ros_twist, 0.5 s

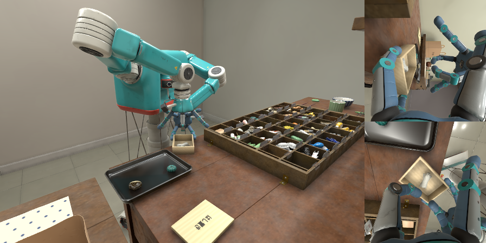R 323 -301 82, -1 1 -100, -43 90 1, 23, tips 0 -18 111, 92 0 112, 0 18 111, -94 0 111. L 304 -263 68, 44 -90 -4, 65 28 71, 126, tips 0 98 105, 66 0 124, 0 -66 124, -102 0 102. Camera 625 -924 373, -41 84 -35, 90 43 -3

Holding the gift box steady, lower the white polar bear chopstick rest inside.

right_twist: {linear: {x: 0.000, y: 0.000, z: 0.000}, angular: {x: 0.00, y: 0.00, z: 0.00}}
right_gripper: {position: 0.126}
right_thumb: {thumb_x: 0.000, thumb_y: -0.100, thumb_z: 0.020}
right_index: {index_x: -0.040, index_y: 0.000, index_z: 0.023}
right_middle: {middle_x: 0.000, middle_y: 0.102, middle_z: 0.017}
right_ring: {ring_x: 0.041, ring_y: 0.000, ring_z: 0.024}
left_twist: {linear: {x: 0.000, y: 0.000, z: 0.000}, angular: {x: 0.00, y: 0.00, z: 0.00}}
left_gripper: {position: 0.126}
left_thumb: {thumb_x: 0.000, thumb_y: 0.000, thumb_z: 0.000}
left_index: {index_x: 0.000, index_y: 0.000, index_z: 0.000}
left_middle: {middle_x: 0.000, middle_y: 0.000, middle_z: 0.000}
left_ring: {ring_x: 0.000, ring_y: 0.000, ring_z: 0.000}
